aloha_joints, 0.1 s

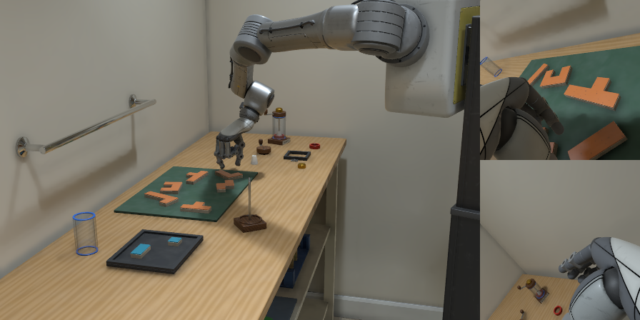R joints -30 33 78 135 -93 79 -115, 293 -484 403, 70 55 -47, 57 -82 -10, 104, tips 9 -10 133, 25 112 135, 7 113 135, -11 113 131. L joints 89 8 -115 50 -95 81 -46, 663 27 62, 0 2 -100, -32 -95 -2, 24, tips 14 -21 134, 17 -77 135, 7 -47 81, -11 -43 72. Torso joints 820. Base. Camera -468 1495 600, 57 -77 -27, -81 -59 -1
[1.551, 0.140, -2.000, 0.864, -1.656, 1.417, -0.799, 0.23, 0.014, -0.021, 0.134, 0.017, -0.077, 0.135, 0.007, -0.047, 0.081, -0.011, -0.043, 0.072, -0.530, 0.582, 1.353, 2.361, -1.620, 1.380, -2.006, 1.00, 0.009, -0.010, 0.133, 0.025, 0.112, 0.135, 0.007, 0.113, 0.135, -0.011, 0.113, 0.131, 0.820, 0.000, 0.000, 0.000]

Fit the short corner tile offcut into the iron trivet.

[1.537, 0.131, -2.004, 0.848, -1.662, 1.409, -0.799, 0.07, 0.014, -0.030, 0.133, 0.017, -0.069, 0.133, 0.006, -0.047, 0.079, -0.011, -0.043, 0.071, -0.530, 0.582, 1.353, 2.361, -1.619, 1.379, -2.007, 1.00, 0.009, -0.010, 0.133, 0.025, 0.112, 0.135, 0.007, 0.113, 0.135, -0.011, 0.113, 0.131, 0.820, 0.000, 0.000, 0.000]
